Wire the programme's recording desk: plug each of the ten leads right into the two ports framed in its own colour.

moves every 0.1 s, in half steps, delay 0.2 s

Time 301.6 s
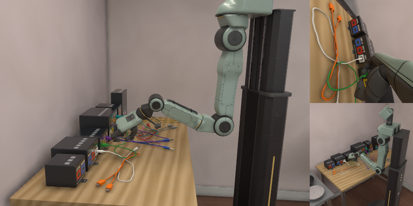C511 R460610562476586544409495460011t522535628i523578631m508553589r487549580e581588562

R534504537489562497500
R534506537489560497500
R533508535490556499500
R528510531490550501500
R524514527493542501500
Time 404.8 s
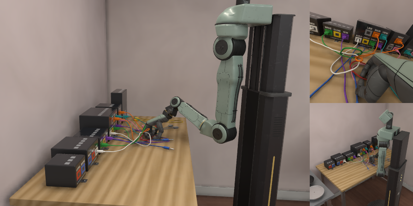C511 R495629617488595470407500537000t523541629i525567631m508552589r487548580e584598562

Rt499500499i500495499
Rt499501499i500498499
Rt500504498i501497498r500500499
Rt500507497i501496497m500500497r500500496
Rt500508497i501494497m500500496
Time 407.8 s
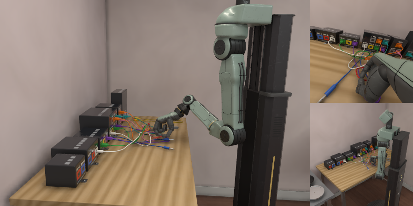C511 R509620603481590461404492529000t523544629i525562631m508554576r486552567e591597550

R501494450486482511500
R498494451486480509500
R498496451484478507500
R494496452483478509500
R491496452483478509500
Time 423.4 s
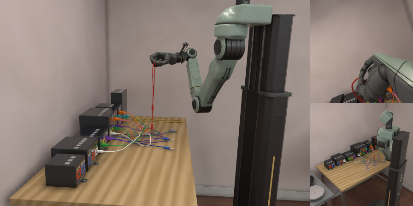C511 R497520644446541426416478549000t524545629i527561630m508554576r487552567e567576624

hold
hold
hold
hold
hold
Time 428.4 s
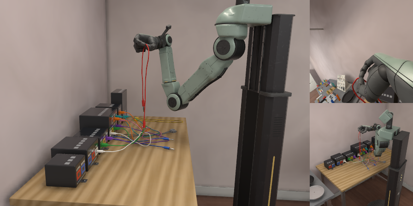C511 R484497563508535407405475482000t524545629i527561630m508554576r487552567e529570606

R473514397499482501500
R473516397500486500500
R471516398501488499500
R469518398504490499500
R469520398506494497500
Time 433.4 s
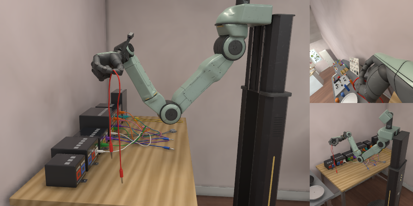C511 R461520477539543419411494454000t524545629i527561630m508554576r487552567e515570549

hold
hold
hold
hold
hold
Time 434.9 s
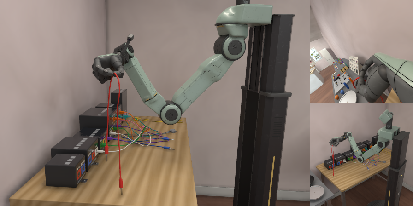C511 R462525482541545421412496452000t524545629i527561630m508554576r487552567e516572552

R504542555513494501500
R504544558511496503500
R503544559508496503500
R502544558507498504500
R502544555504498507500
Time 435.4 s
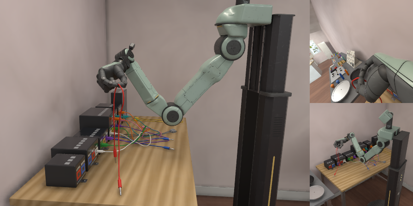C511 R463537498543553427414499449000t524545629i527561630m508554576r487552567e520575560

R504546555503500508500
R510548555503502508500
R518548552503502508500
R527548549501502507500
R534546548501504507500
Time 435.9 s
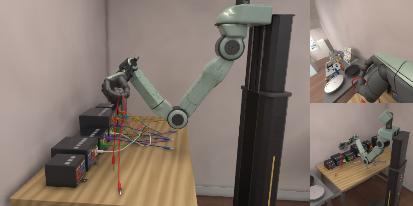C511 R465550513538558428414494450000t524545629i527561630m508554576r487552567e530582567

R537546545500504506500
R538546544500504506500
R538548541500504506500
R541550538501504504500
R541550535501506501500
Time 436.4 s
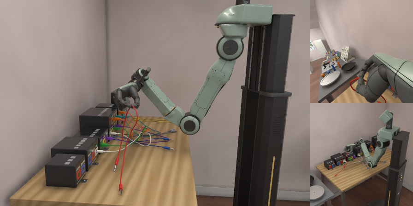C511 R474562525531560427412488453000t524545629i527561630m508554576r487552567e544589570

R541550535501506501500
R541552535501504501500
R541554532503504500500
R541554530503506500500
R540554528503506500500
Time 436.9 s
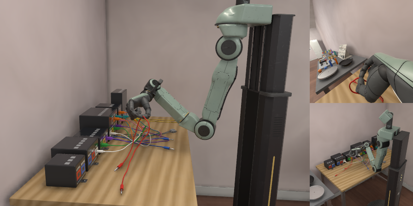C511 R485576535525562425410486458000t524545629i527561630m508554576r487552567e563595570

R538556530504504499500
R537558528504504499500
R534560525504504499500
R531562525506504500500
R527564524506504500500
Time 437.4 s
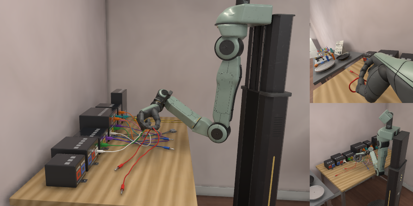C511 R496592543521563426408488463000t524545629i527561630m508554576r487552567e579598565

R523566523506504500500
R518568521506504500500
R517568520507504499500
R516566518508504497500
R511560517508504497500
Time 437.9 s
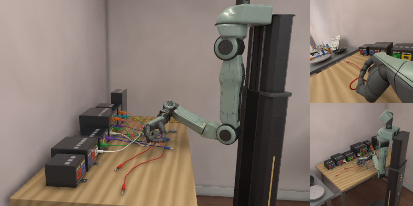C511 R502611550518567428406489467000t524545629i527561630m508554576r487552567e589598559

R507552513508504497500
R503540508508504497500
R501530504507502496500
R500516503
R499504501503502500500
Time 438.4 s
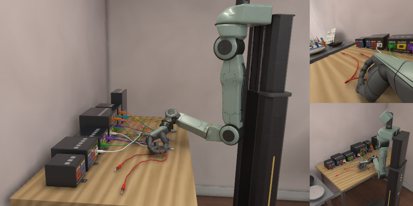C511 R505626554517571432405494470000t524545629i527561630m508554576r487552567e593597557

Rt499508496i499493496
Rt499505497i499496498
Rt499504498r500499500
Ri501496498m500500501r500499501
hold
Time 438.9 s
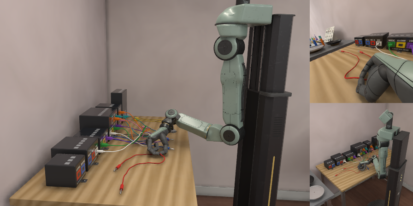C511 R505627554517572433405495471000t523545629i525561630m508554576r487552567e593597556

Rm500499502
Rr500500501
Ri500497498m500499502
Rt499500498i499503499m500499505r500498505
Rt499495499i498511500m500499508r500499504
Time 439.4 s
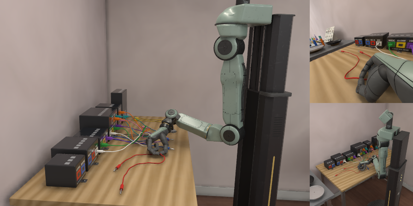C511 R505627554517572433405495471000t523545629i526562631m508553578r487551569e593597556

Rt500493500i499512500m500500505r500498508
Rt501492500i499511500m500500503r500499507
Rt500496500i499505500m500500503r500499508
Rm500500505
Rr500500504
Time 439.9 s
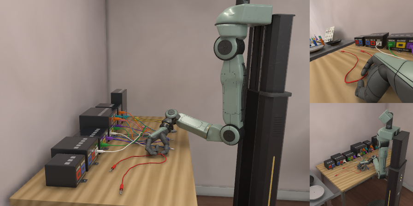C511 R505627554517572433405495471008t522537628i524575630m508552585r487548578e593597556

R500492500
R499474499r500500501
R489458492504504499500r500500498
R472450477511516497500
R458452466514524497500r500500498
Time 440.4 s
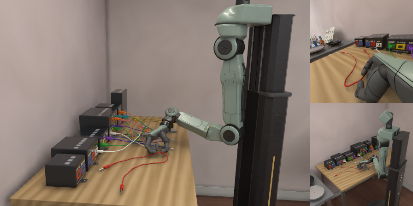C511 R504623553517572433404495471009t522537628i523576630m508552589r487548583e593597556

R448464462516528496500
R443474461518528496500
R441480461517528497500
R435486461516530499500
R429492463517530500500
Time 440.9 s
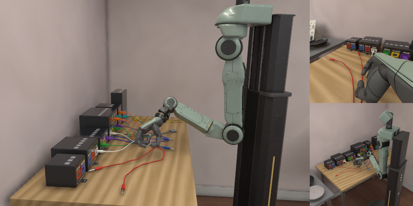C511 R491613544506582443400502493009t522537628i523576630m508552589r487548580e595597559

R424498463516530501500
R416506462516530501500
R424514466516526501500
R439520473513520501500
R460524483507514501500
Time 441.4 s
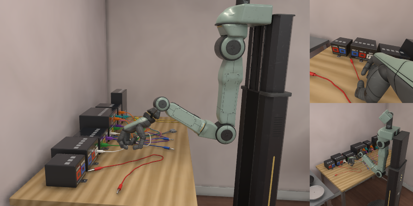C511 R469613534492589456402502521009t522537628i523576630m508552589r487548580e584598563

R483528494
R497524500501502501500
hold
hold
R497500500500502500500t500499500
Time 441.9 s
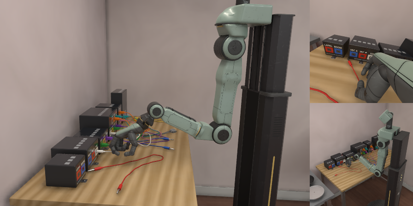C511 R462619531488591461404500529009t522537628i523576630m508552589r487548580e579598562

R492502497500508500500
R486504492500514500500
R477506486500522500500
R475508483500526500500
R472510483500528500500
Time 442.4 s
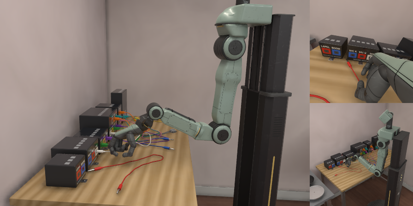C511 R459619530484591462408500539009t522536628i523576630m508552589r487548580e576597561

R470510482500530500500
R470508482500530500500
R470508482501528501500
R470510482501528501500
R470510482500530500500
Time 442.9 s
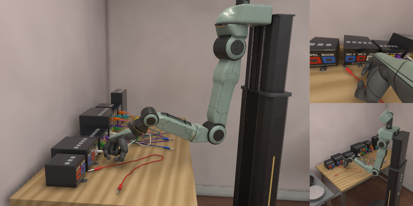C511 R451622526475591467421500561009t522536628i523576630m508552589r487548580e570597558

R470508482500530500500
R470508482500528500500
R472510483500526500500
R473512485500526500500
R480516486501520499500
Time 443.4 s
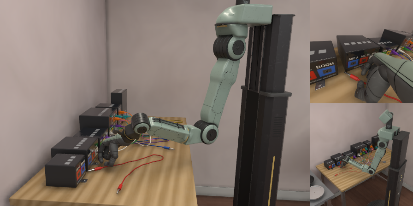C511 R442625520466591476443500582009t522536628i523576630m508552589r487548580e557593549

R486518492501514499500
R493516496
R499512499500502500500
hold
hold
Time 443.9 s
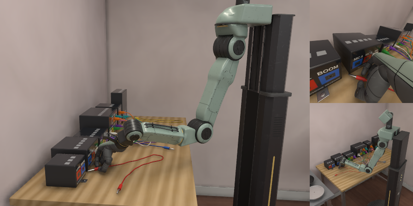C511 R438629518464591481453500588009t522536628i523576630m508552589r487548580e551591545

Rt500500501
hold
Rt500501501i500498500
Rt500504500i500495500
Rt500504500i501495500
Ri501495500
Ri501495500
Ri500495500
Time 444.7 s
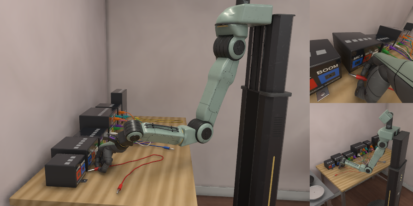C511 R438629518464591481453500588004t523539628i524572631m508552589r487548580e551591545

Rt500503500i499500500
Rt500501500i500499499r500500499
Rt500504498i501496497m500500497r500500497
Rt501506497i502492496m500499496r500500496
Rt500507497
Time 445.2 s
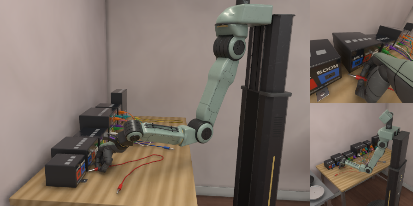C511 R438629518464591481453500588001t523541628i524569631m508552590r487548580e551591545

Rt500508497i501492497m500500496r500500496
R500498500t500505498i500495498m500500496
R500494500t500504499m500500496r500500497
R503490500t500503499i500496499m500500496r500501497
R508490500i500497499m500500496r500501497
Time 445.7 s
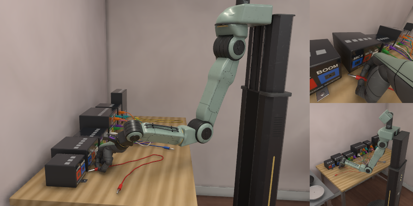C511 R438629518464591481453500588000t522541628i525567630m508552583r487548574e551591545

R513494499r500501497
R514492497m500501498r500501497
R516492499
R514488500
R511484500
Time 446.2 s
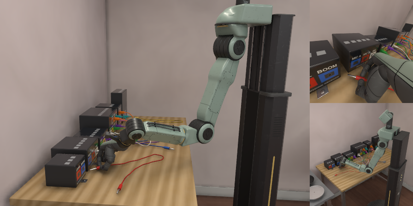C511 R441627518464591481453500588000t522541628i525567631m508552578r487550570e553591545

R507478499
R504474499
R501474499
R500480500
R500490500
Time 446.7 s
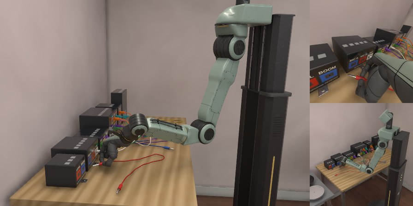C511 R443622518464591481453500588000t522541628i525567631m508553578r487550568e554592546

hold
hold
R506498506503508503500t501504498i501496497m500501499r500501500
R511498508507516504500t501505498i501495497
R516498513510522504500m500501499r500501499
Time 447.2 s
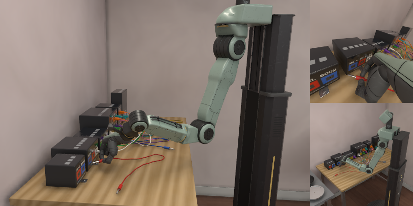C511 R443619518464591481453500588000t522541628i525567631m508553578r487550568e554592545

R517498517510528504500t501506498i501494498m500500499
R517498517510530504500t501507497i501493497
R514498517511530503500t501508496i502492496
R511500517513530501500t501510496i502491495
R510502518513530501500t501509496i501492496
